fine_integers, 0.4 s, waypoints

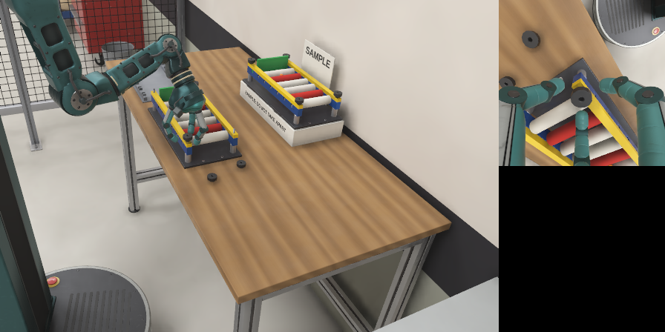R 401 115 91, 0 0 -100, -67 74 0, 52, tips 0 -34 153, 30 17 152, -29 17 152. Base. Camera 346 -976 756, 18 80 -57, 98 -17 7
40130,11473,9073,11213,-29316,54,5170,0,-3429,15255,2984,1723,15202,-2919,1685,15247,0,0,0

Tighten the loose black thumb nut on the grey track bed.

42789,10187,9170,11245,-29323,135,5174,0,-3522,15173,2985,1746,15196,-2822,1652,15239,-39,0,-9
